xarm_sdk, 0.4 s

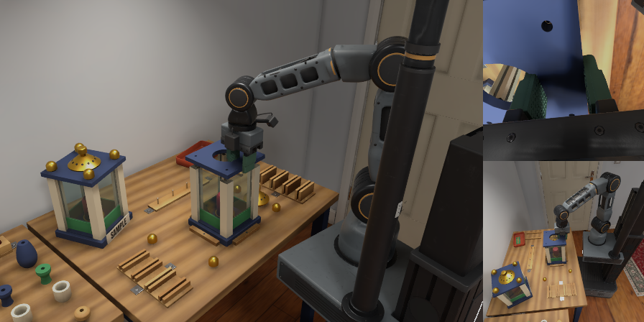R 340 193 1000, 0 1 -100, -98 -21 0, 39. Base. Camera -392 776 1516, 69 -55 -48, -61 -79 2
arm.set_servo_cartesian([340.5, 192.7, 1000.2, 179.9, 0.5, -78.1])
arm.set_gripper_position(354)
base.move(0.0, 0.0, 0.0)

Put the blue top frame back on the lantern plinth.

arm.set_servo_cartesian([340.3, 192.9, 996.7, 180.1, 0.5, -78.1])
arm.set_gripper_position(264)
base.move(0.1, 0.0, 0.0)
